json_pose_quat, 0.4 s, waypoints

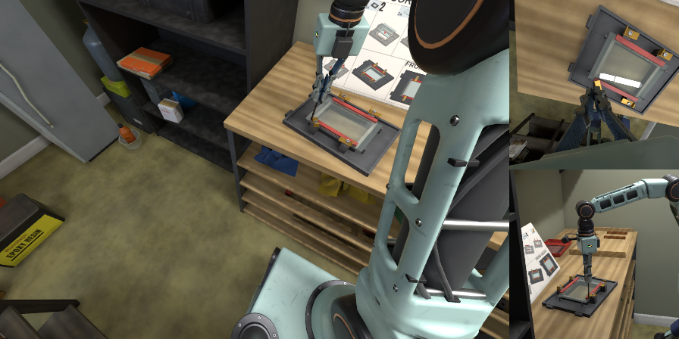R 485 257 1015, -1 0 -100, 49 -87 -1, 4. Base. Head 30 58. Camera -21 170 1392, 46 27 -85, 51 -86 0
{"arm": {"position": [0.485, 0.257, 1.015], "rotation": [0.002, -0.967, -0.254, 0.003], "gripper": 0.004}, "base": [0.000, 0.000, 0.000], "head": [0.530, 1.014]}

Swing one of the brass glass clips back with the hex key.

{"arm": {"position": [0.493, 0.246, 1.016], "rotation": [0.000, -0.967, -0.254, 0.002], "gripper": 0.000}}
